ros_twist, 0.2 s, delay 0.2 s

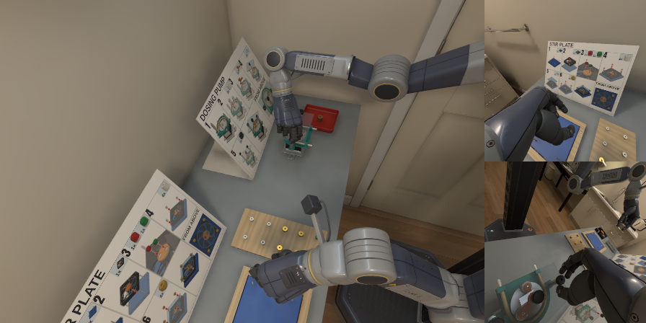R 570 -145 934, 0 0 -100, -58 81 0, 21, tips 14 29 124, 24 65 126, 6 63 125, -10 41 58, -22 41 52. L 498 284 1017, 37 -30 -88, -64 -77 0, 15, tips 15 -26 124, 15 -68 125, 6 -43 74, -10 -40 66, -21 -39 59. Base. Camera 422 451 1635, 30 -51 -81, -92 -38 -9

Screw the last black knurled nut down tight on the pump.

right_twist: {linear: {x: 0.000, y: -0.005, z: 0.000}, angular: {x: 0.00, y: 0.01, z: 0.03}}
right_gripper: {position: 0.021}
right_thumb: {thumb_x: 0.000, thumb_y: 0.000, thumb_z: 0.000}
right_index: {index_x: 0.000, index_y: 0.000, index_z: 0.000}
right_middle: {middle_x: 0.000, middle_y: 0.000, middle_z: 0.000}
right_ring: {ring_x: 0.000, ring_y: 0.000, ring_z: 0.000}
right_little: {little_x: 0.003, little_y: 0.000, little_z: 0.009}
left_twist: {linear: {x: 0.000, y: 0.000, z: 0.000}, angular: {x: 0.00, y: 0.00, z: 0.00}}
left_gripper: {position: 0.015}
left_thumb: {thumb_x: 0.000, thumb_y: 0.000, thumb_z: 0.000}
left_index: {index_x: 0.000, index_y: 0.000, index_z: 0.000}
left_middle: {middle_x: 0.000, middle_y: 0.000, middle_z: 0.000}
left_ring: {ring_x: 0.000, ring_y: 0.000, ring_z: 0.000}
left_little: {little_x: 0.000, little_y: 0.000, little_z: 0.000}
cmd_vel: {linear: {x: 0.000, y: 0.000}, angular: {z: 0.00}}
